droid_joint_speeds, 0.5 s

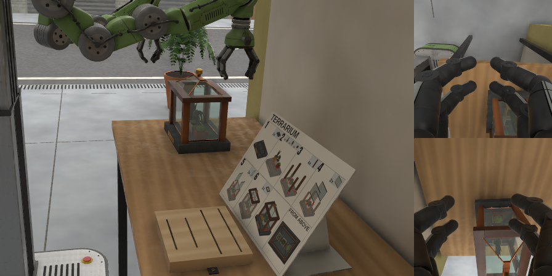R joints -5 42 57 14 119 149 -58, 649 -153 324, 0 -1 -100, -100 -3 0, 70, tips 18 -43 147, 18 43 147, -18 43 146, -18 -43 146. L joints 34 -11 94 33 114 155 -98, 438 440 250, 0 0 -100, 100 4 0, 16, tips 18 16 146, 18 -16 146, -18 -16 147, -18 17 147. Torso joints 769. Base. Camera 166 -1593 672, 25 90 -36, 97 -24 6

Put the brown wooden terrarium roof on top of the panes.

done
